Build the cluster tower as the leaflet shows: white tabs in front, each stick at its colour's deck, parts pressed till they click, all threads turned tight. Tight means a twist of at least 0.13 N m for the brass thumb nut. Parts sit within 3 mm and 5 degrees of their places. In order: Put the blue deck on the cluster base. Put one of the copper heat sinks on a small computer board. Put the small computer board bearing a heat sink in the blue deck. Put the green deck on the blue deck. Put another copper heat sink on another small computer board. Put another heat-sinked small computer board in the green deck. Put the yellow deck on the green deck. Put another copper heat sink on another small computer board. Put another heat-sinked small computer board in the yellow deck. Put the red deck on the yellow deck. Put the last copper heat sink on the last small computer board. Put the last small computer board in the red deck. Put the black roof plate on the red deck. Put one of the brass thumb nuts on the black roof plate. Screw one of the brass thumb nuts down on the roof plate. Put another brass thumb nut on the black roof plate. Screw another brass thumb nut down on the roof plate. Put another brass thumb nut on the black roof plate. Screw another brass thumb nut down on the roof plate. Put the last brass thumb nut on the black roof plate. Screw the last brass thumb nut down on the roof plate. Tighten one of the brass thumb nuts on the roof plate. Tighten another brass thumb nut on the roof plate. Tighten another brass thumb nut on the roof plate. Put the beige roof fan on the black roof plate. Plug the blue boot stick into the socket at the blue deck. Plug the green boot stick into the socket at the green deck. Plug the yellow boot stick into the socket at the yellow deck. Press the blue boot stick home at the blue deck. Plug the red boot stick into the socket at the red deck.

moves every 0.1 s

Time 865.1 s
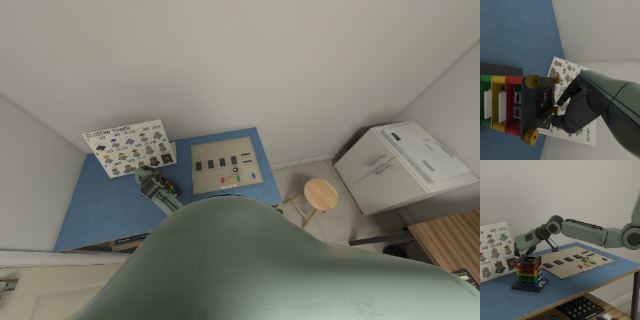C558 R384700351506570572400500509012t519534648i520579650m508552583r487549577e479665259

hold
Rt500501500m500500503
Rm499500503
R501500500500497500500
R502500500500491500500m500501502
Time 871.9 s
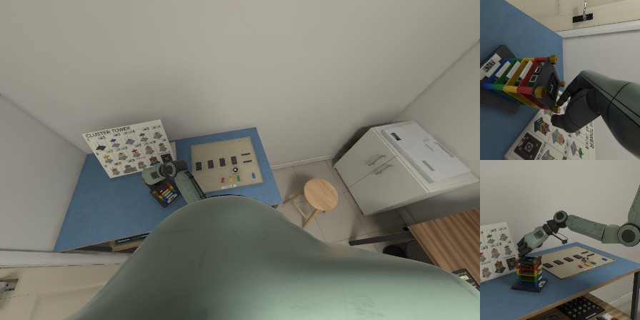C558 R385700351460569561416500445011t519535648i521578650m508552589r487548580e481664266

hold
R500500500499499499500
hold
Rt500502500i500498500
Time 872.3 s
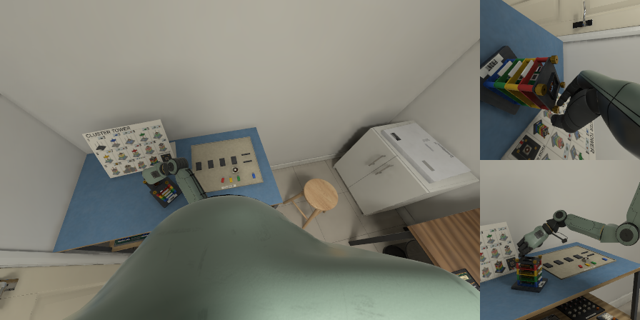C558 R385700351459569559418500443011t519535648i521578650m508552589r487548580e481664268

R500501500500500500500t500504500i500496500
hold
Rt500503500i500496500
Rt500503500i500496500
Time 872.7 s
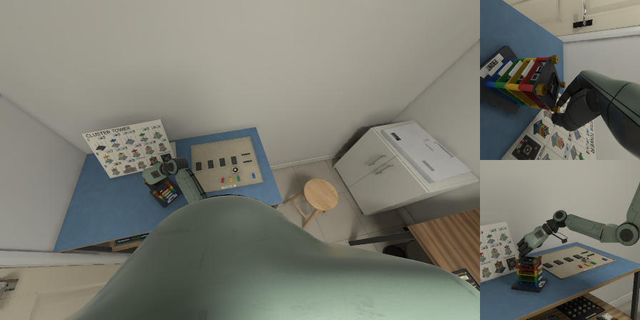C558 R385700351459569559418500443006t519538648i521573650m508552589r487548580e481664268

Rt500499500i500496500
Rt501504499i501496499
Rt502516495i503485494m500500497r500500497
Rt503526491i505476490m500499496r500500496
Rt503528489i505473488m500500496
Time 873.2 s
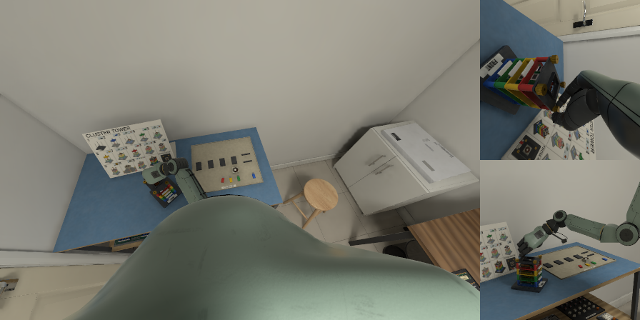C558 R384700351459569559418500443002t520540648i523571650m508552587r487548577e481664268

R501500499500504500500t503528489m500500496r500500497
R500500498500511500500m500500496r500500497
R499499497500516500500m500500496r500500497
R498499497500519500500m500500496r500501497
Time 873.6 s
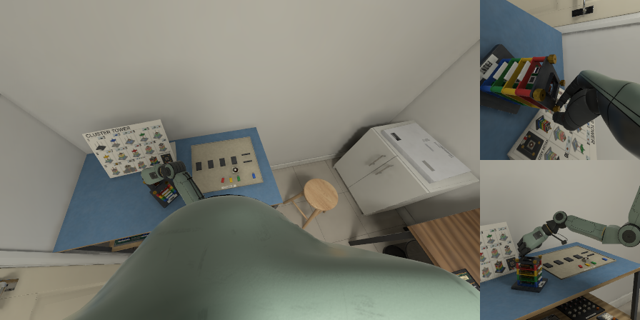C558 R384700351468569564411500455001t518541648i521570649m508552582r487549573e482665265

R498499498500520500500t506528489i505474489m500500496r500501497
R498499498500519500500
R498499498501519500500m500501497r500501497
R497499498501519500500
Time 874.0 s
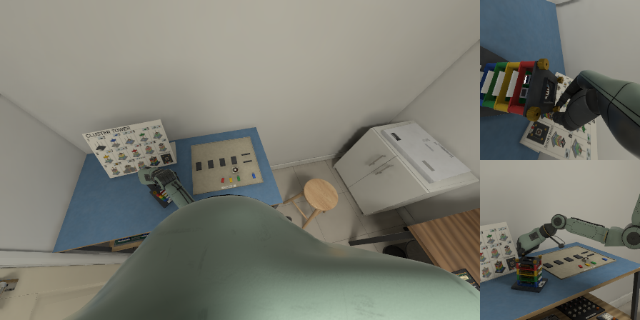C558 R384700351487570571402500483002t518541648i522570649m508553578r487550570e482665260

R497499498500519500500
R497499498500518500500m500501499r500502499
R498499498501513500500
R499499498501507500500
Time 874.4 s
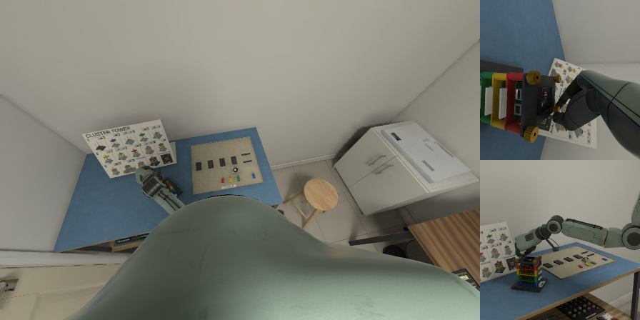C558 R384700351505570572400500507002t517540648i522569649m508554576r487552568e479665259

hold
hold
Rt506522492i503481493
R500498499500500500500t502508498i501493498
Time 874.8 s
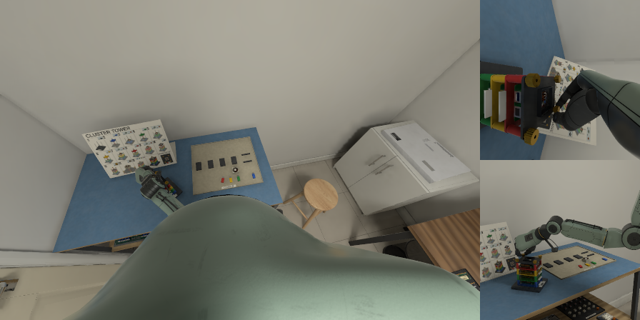C558 R384700351506569572400500509003t517540648i522570649m508554576r487552568e479665259

Rt500499500i500501500
hold
R500499499
Rt500500499i500500499
Rt500498500i500502500
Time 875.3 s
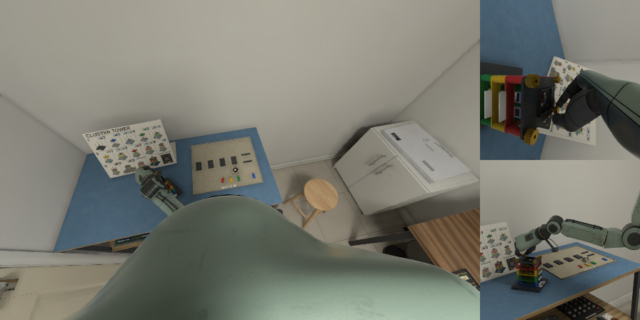C558 R384700351506569572400500509007t517538648i522572649m508554576r487552568e479665259

Rt500497500i499503500
hold
Rt501498500m500500502r500498504
Ri500502500m500498508r500499506
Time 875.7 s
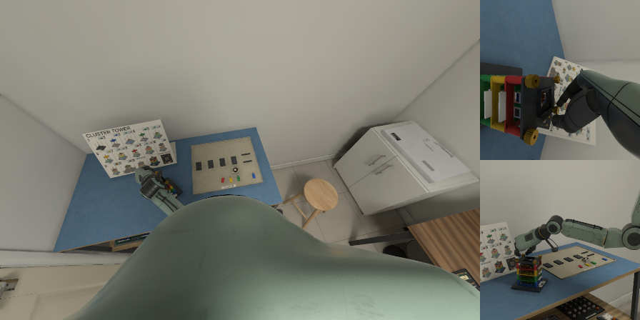C558 R384700351506569572400500509011t518534648i521575649m508554577r487551570e479665259

Rt502500500m500499505r500499506
Ri500502501m500499508r500499506
R500500500500499500500m499501505r500498505
R501500500500492500500r500498504
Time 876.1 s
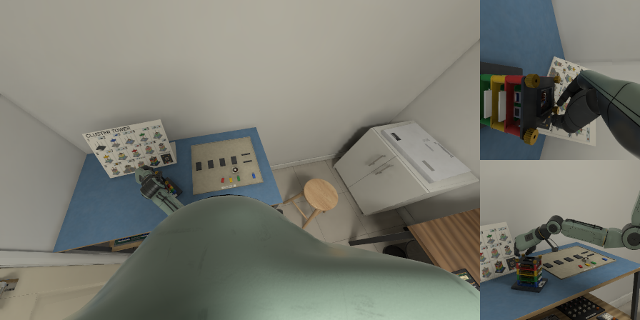C558 R384700351505569572400500507012t519535648i521578650m508553586r487549578e479665259

R503500499500485500500m500500503
R504501500500482500500m500500502r500500502
R504501501500481500500m500500502r500500501
R503500501500481500500m500500502
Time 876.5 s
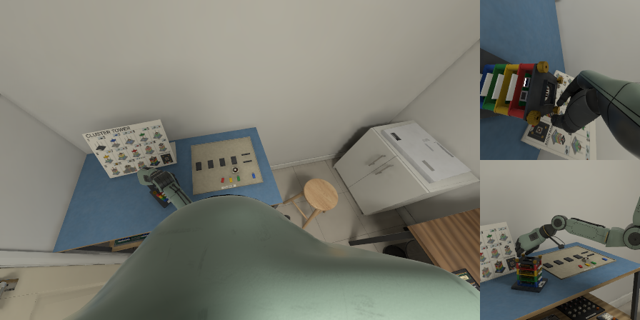C558 R384700351485569571402500479012t519535648i521578650m508553589r487548580e482665260

R503500501500481500500
R503500502499482500500
R502500502499484500500
R501500501500490500500
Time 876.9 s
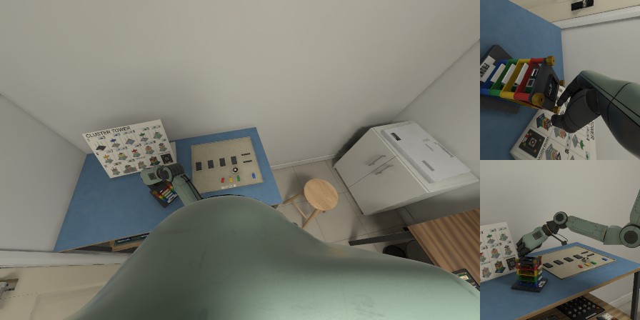C558 R384700351468569565410500456012t519535648i521578650m508553590r487548580e482665264

hold
hold
Ri500498500
Rt500504500i500495500
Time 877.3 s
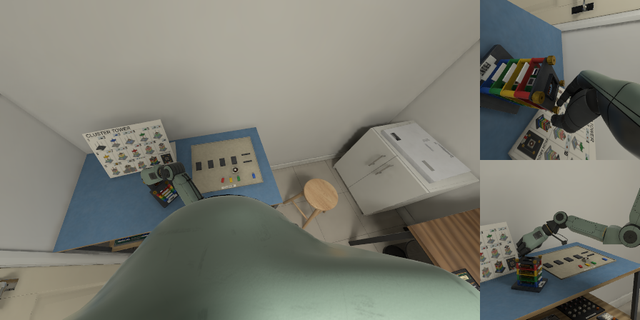C558 R384700351467569564411500455011t519535648i521577650m508553590r487548580e482665265

Ri500495500
Ri500494500
Rt500503500i500494500
Rt500499500i500498499
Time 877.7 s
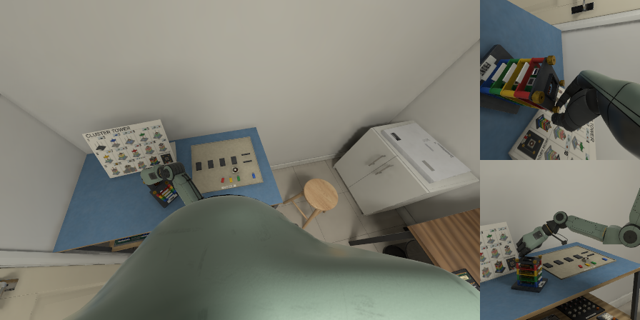C558 R384700351467569564411500455005t519538649i521572651m508553590r487548580e482665264

Rt501510497i502488496m500500498r500500498
Rt503522493i504478491m500499496r500500496
R501500500500501500500t503529489i505472487
R500500499500508499500m500500496r500500496
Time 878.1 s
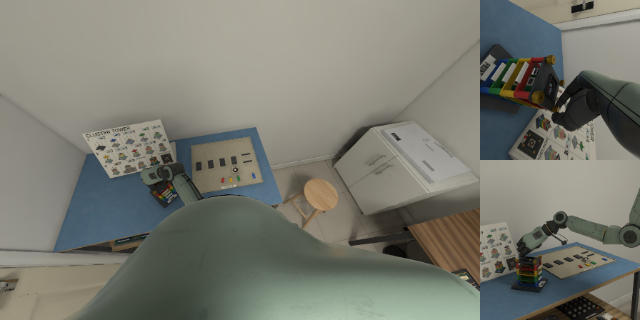C558 R384700351469569565410500457002t520540648i523570650m508552586r487548576e482665264

R499500499500515499500t503528489i504471487m500500496r500500497
R498500498500518500500i503471487m500500496r500500497
R498501498500519500500m500500496r500501497
R498501499500519500500
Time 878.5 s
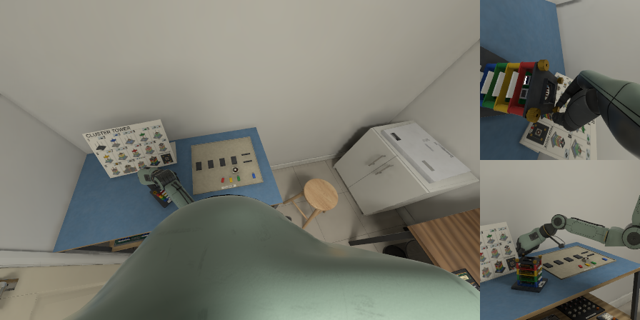C558 R384700351487570571402500482002t518540648i522569650m508552581r487549572e482665261

R498500499500519500500t506529489i505473488m500500496r500501497
R498499498500518500500
R498499498501516500500m500501497r500501497
R499499497501510500500
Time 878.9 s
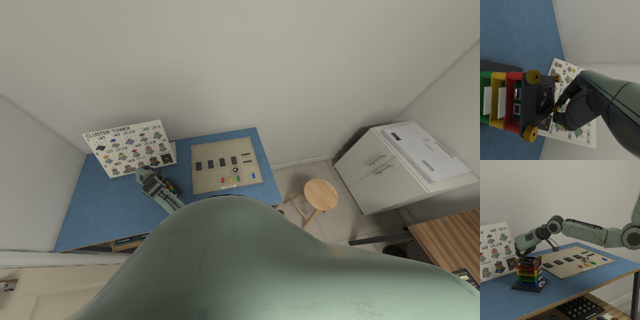C558 R384700352505569572400500507002t517540648i523568649m508553577r487550569e479665259

hold
Rt508529489m500501499r500501499
hold
Rt506522493i502480492
Rt502508498i501493498
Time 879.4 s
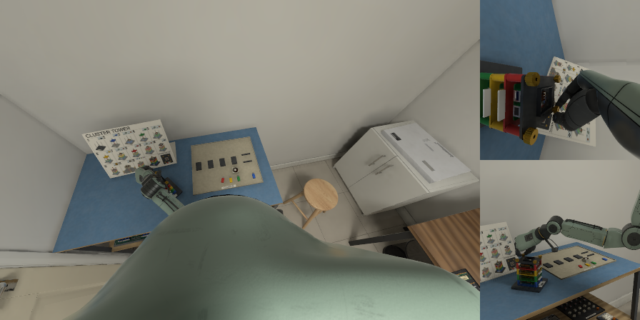C558 R384700351505569572400499508003t517540648i522569649m508554576r487551567e479665259

Rt499500500i501500500m500499501r500499501
Rt500500499i501501500
Rt501500499
Rt501500499i500500499
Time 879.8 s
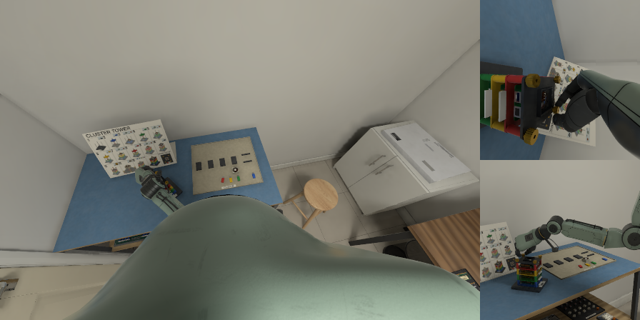C558 R384700351506569572400500508006t516537648i523571650m508553577r487550568e479665259

Rt501498500i500502499
Rt502496501i499505500m500499504r500499503
Ri498506501m500500507r500499506
Rt502499501m500500507r500499507
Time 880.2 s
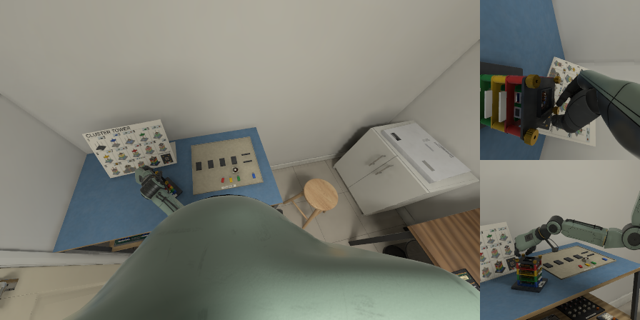C558 R384700351506569572400500508012t518534649i522577650m508553582r487549573e479665259

Rt501500500m500500507r500499507
Rt501501500i499500500m500499504r500499505
Rm500500504
Rr500500502
hold
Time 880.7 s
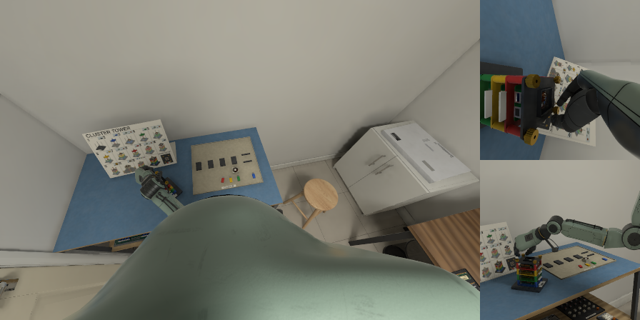C558 R384700351506569572400500508012t519535649i521578650m508552589r487548579e479665259

hold
R501500500499494500500
R503500500499487500500
R504500501500484500500
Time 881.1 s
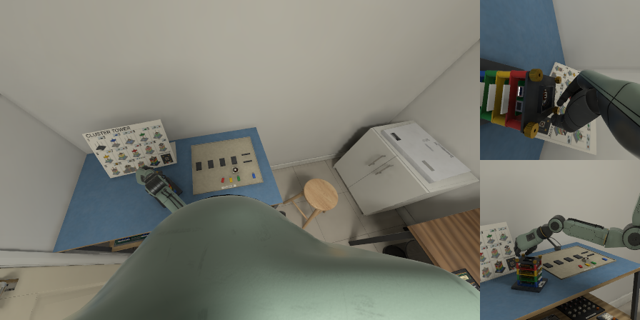C558 R384700351497570572400500496012t519535649i521578650m508553589r487548580e480665259

R504500501500484500500
R503500501500484500500
R502500501500484500500
R502501501499484500500
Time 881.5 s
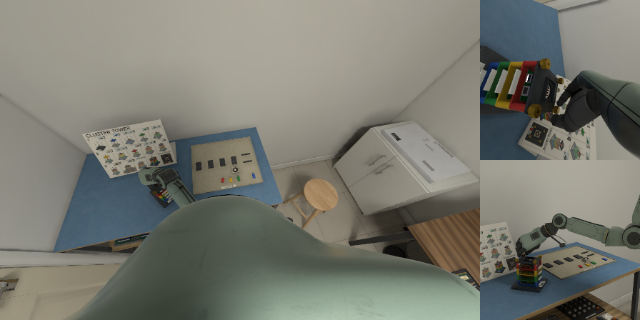C558 R384700351479569569404500471012t519535649i521578650m508553589r487548580e482665261

R502500501499484500500
R503500501500484500500
R502500502500486500500
R501500502500492500500
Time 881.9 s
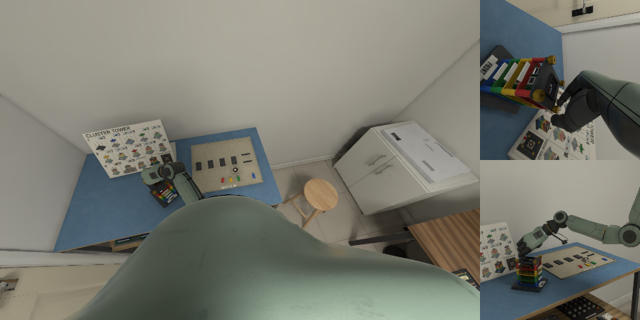C558 R384699351465569563413500451012t519535649i521578650m508553589r487548580e482664265

hold
hold
Rt500502500i500497500
Rt500505500i500494500
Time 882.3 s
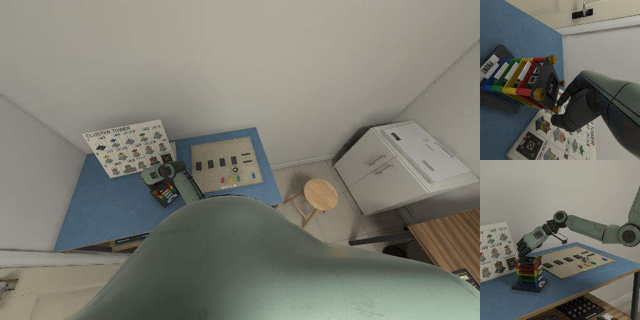C558 R385700351464569563413500451010t519536649i521576650m508553589r487548580e482664266

Rt500505500
Rt500505500i501494500
Rt500505500i500499500
Rt501510497i502488496m500500499r500500499
Rt502521492i504478491m500500496r500500496
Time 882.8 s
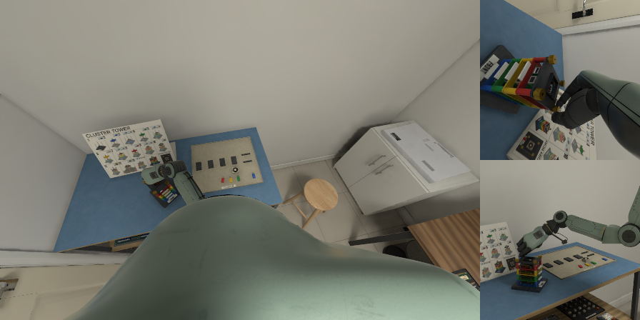C558 R385700351464569563413500451003t519540649i521572651m508553589r487548580e482664266

Rt504529487i506470486
Rt503528488i505471487m500500496r500500496
R500500498500506500500t504529489m500500496r500500497
R500499497500513500500m500500496r500500497
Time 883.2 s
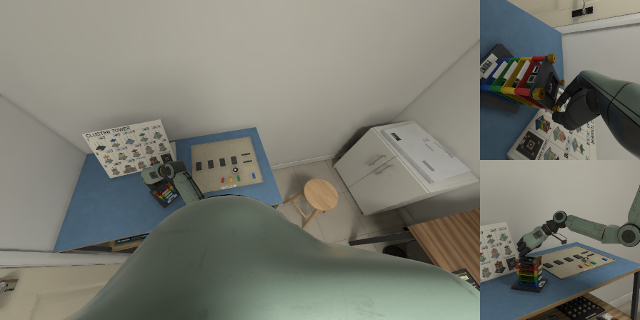C558 R384700351466569564411500454001t519541648i524570650m508553584r487548574e482664265

R499500497500516499500m500500496r500500497
R499501497500517499500i502471487m500500496r500501497
R499500497500517500500
R498500497500516500500t505529488m500500497r500501497
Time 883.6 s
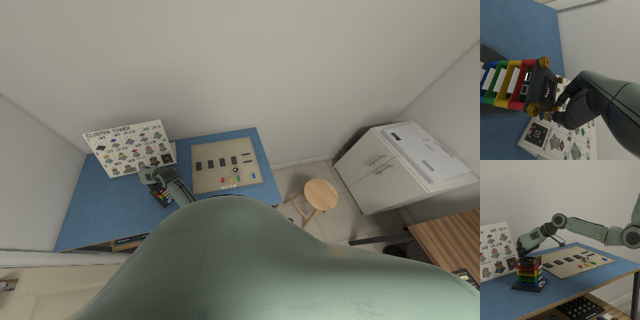C558 R384700352483570570403500477002t519541648i524570650m508553579r487549571e482665261

R498500497500517499500
R498500498500517499500t506530488m500501498r500501498
R498500498501516500500
R498500498501514500500i502472488r500502499
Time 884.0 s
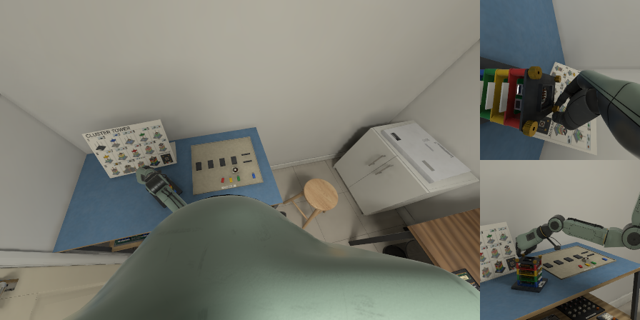C558 R384700352499570571400500498002t519540649i524570650m508553576r487550568e480665259

R499500497500509500500
hold
Rt508531488
R500500497500500499500
Rt506523492i501480492
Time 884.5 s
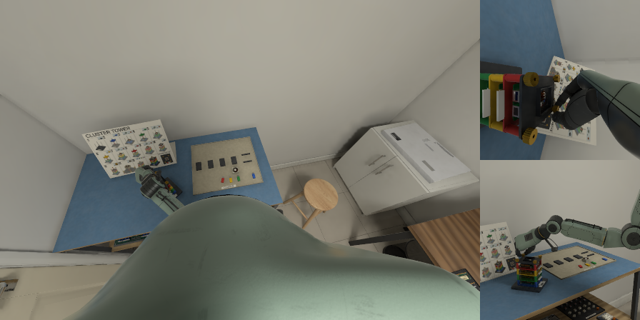C558 R384700352506570571400500509002t518541649i524569650m508554576r487552568e479665259

Rt502508498i500493498
Rt499500500i501500500
Rt500499500i501500500
Ri501500500
Rt501500499i500500499
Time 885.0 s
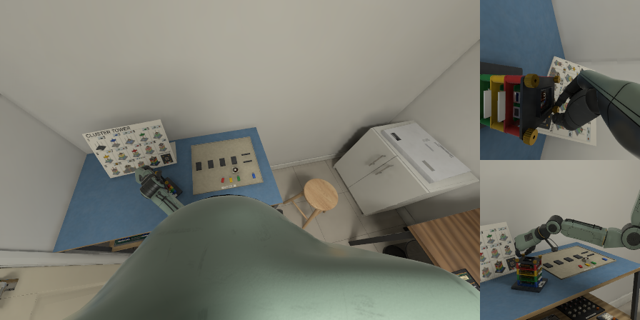C558 R384700351506570571400500509006t517538649i524571651m508554576r487552568e479665259

Rt501498499i500502499
Rt502495499i499506499m500499504r500499503
R501499500i498507500m500498508r500499506
Rt501498500i497504500m500498509r500499506
